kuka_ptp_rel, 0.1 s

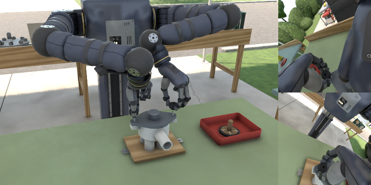R joints 91 13 -95 62 127 -102 -113, 512 -50 155, 0 0 -100, -96 27 0, 21, tips 16 27 124, 23 64 125, 6 62 126, -10 43 56, -22 42 50. L joints 100 23 -102 111 66 -101 125, 507 87 155, 0 0 -100, -78 -63 0, 20, tips 15 -28 124, 25 -63 125, 6 -65 125, -10 -43 56, -22 -42 51. Torso joints 700. Base. Camera 1221 -242 558, -87 26 -42, 28 96 0

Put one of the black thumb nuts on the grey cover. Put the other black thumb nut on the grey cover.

R: PTP_REL {A1 -0.16, A2 0.00, A3 -0.02, A4 0.07, A5 -0.11, A6 0.14, A7 0.00}
R: GRIP(6.1)
L: PTP_REL {A1 -0.17, A2 -0.07, A3 -0.10, A4 -0.16, A5 -0.19, A6 0.12, A7 0.00}
L: GRIP(5.3)
